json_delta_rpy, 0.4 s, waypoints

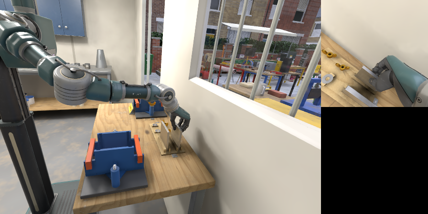R 702 -257 100, -2 10 -99, 99 15 -1, 4, tips 16 33 124, 22 53 126, 5 51 124, -12 49 121, -27 49 109. Base. Camera 437 -884 478, 24 89 -38, 97 -24 6

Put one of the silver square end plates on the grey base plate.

{"arm": {"position": {"x": -14.9, "y": -2.1, "z": 112.4}, "rotation": {"roll": 0.0, "pitch": -0.4, "yaw": 0.0}, "grip": 0.00, "thumb": {"thumb_x": 3.5, "thumb_y": 33.0, "thumb_z": -15.7}, "index": {"index_x": -3.1, "index_y": -22.4, "index_z": -11.3}, "middle": {"middle_x": 0.3, "middle_y": -9.3, "middle_z": -5.0}, "ring": {"ring_x": 0.9, "ring_y": -4.7, "ring_z": -2.5}, "little": {"little_x": -0.1, "little_y": 0.0, "little_z": 0.0}}, "base": {"forward": 0.0, "left": 0.1, "turn_left": 0.0}}
